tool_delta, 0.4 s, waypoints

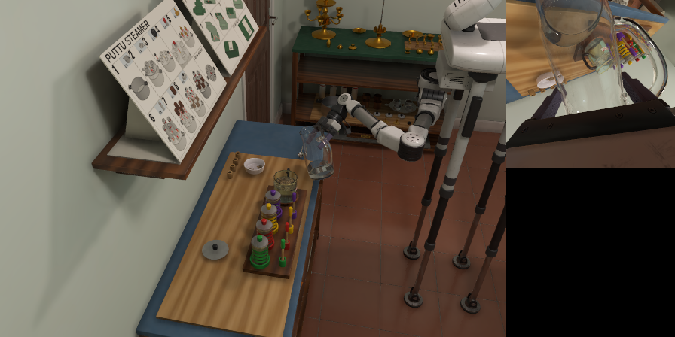R 234 1131 1669, -63 58 -51, 37 -35 -86, 103. Base. Camera 2113, -1 60 80, 100 2 0

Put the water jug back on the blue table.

R455356470523492501490 B500500500
